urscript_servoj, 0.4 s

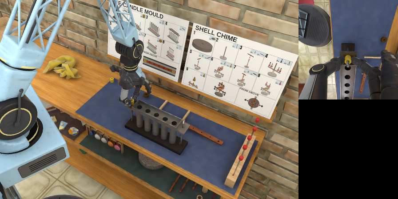R joints -8 31 4 130 -7 18 -4, 553 98 176, 0 0 -100, 93 38 0, 17, tips 0 -22 176, 30 103 173, 0 18 178, -30 95 176. Torso joints 594. Camera 79 -702 1078, 42 58 -70, 82 -57 1
servoj([-0.1453, 0.5472, 0.0652, 2.2630, -0.1147, 0.3194, -0.0755])
rq_move(227)
set_thumb([0.000, -0.022, 0.176])
set_index([0.030, 0.103, 0.173])
set_middle([0.000, 0.018, 0.178])
set_ring([-0.030, 0.095, 0.176])
set_torso([0.594])

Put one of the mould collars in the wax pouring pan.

servoj([-0.1478, 0.5039, 0.0731, 2.2664, -0.1150, 0.3585, -0.0787])
rq_move(207)
set_thumb([0.000, -0.029, 0.176])
set_index([0.030, 0.111, 0.168])
set_middle([0.000, 0.026, 0.178])
set_ring([-0.030, 0.105, 0.170])
